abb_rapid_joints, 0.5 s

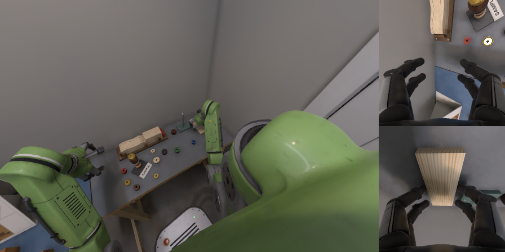R joints 32 -2 30 94 150 120 24, 517 -420 25, 45 -7 -89, 8 100 -4, 55, tips 19 -35 147, 18 35 146, -18 35 146, -18 -35 146. L joints -8 -24 75 93 120 147 124, 502 142 190, 51 -7 -86, -85 6 -52, 70, tips 18 43 146, 18 -43 147, -18 -43 146, -18 43 147. Torso joints 668. Base. Camera 95 -46 671, 52 -38 -77, -59 -81 0
T_ROB_R: MoveAbsJ [32.4,-2.1,30.4,94.4,149.7,119.9,24.2], vmax, fine, tool0;
T_ROB_R: g_MoveTo 54.9;
T_ROB_R: Set_thumb [18.7,-35.5,146.6];
T_ROB_R: Set_index [18.4,35.4,146.3];
T_ROB_R: Set_middle [-18.4,35.3,146.2];
T_ROB_R: Set_ring [-18.4,-35.4,146.2];
T_ROB_L: MoveAbsJ [-7.6,-24.5,74.9,93.0,120.5,147.0,123.8], vmax, fine, tool0;
T_ROB_L: g_MoveTo 69.5;
T_ROB_L: Set_thumb [18.4,42.9,146.5];
T_ROB_L: Set_index [18.4,-42.7,146.6];
T_ROB_L: Set_middle [-18.4,-42.7,146.5];
T_ROB_L: Set_ring [-18.4,42.8,146.5];
Set_torso [668.4];
Set_base [0.0,0.0,0.0];

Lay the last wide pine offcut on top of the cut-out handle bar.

T_ROB_R: g_MoveTo 34.6;
T_ROB_R: Set_thumb [18.7,-6.2,137.5];
T_ROB_R: Set_index [18.4,-5.8,130.8];
T_ROB_R: Set_middle [-18.4,-4.1,132.3];
T_ROB_R: Set_ring [-18.4,4.4,132.3];
T_ROB_L: g_MoveTo 70.0;
T_ROB_L: Set_thumb [18.4,43.0,146.5];
T_ROB_L: Set_index [18.4,-43.3,146.6];
T_ROB_L: Set_middle [-18.4,-43.5,146.4];
T_ROB_L: Set_ring [-18.4,43.1,146.5];
